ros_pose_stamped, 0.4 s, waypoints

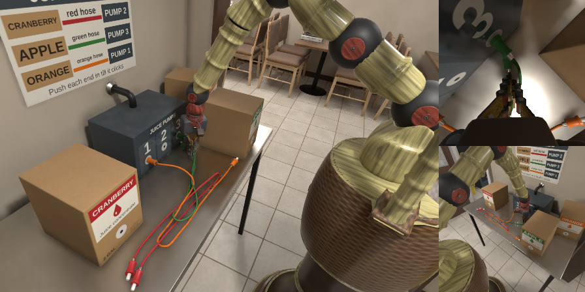R 662 168 24, 10 -1 -99, -42 -91 -3, 0. Base. Camera 36 769 686, 51 -64 -58, -74 -67 9
pose: {position: {x: 0.6619, y: 0.1679, z: 0.0236}, orientation: {x: -0.976, y: 0.214, z: -0.051, w: 0.006}}
gripper: {position: 0.0000}
base: {forward: 0.0000, left: 0.0000, turn_left: 0.000}

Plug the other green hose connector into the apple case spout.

pose: {position: {x: 0.6621, y: 0.1683, z: 0.0249}, orientation: {x: -0.976, y: 0.214, z: -0.050, w: 0.005}}
gripper: {position: 0.0220}
base: {forward: 0.0001, left: 0.0000, turn_left: 0.000}
